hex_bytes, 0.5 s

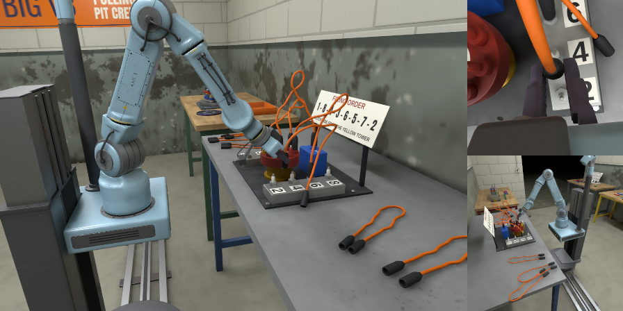R 139 321 893, 68 71 16, 24 -1 -97, 18. Base. Camera 1297, -1 33 94, 100 3 0

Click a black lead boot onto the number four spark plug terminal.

8928158D8800800800FFF800800800
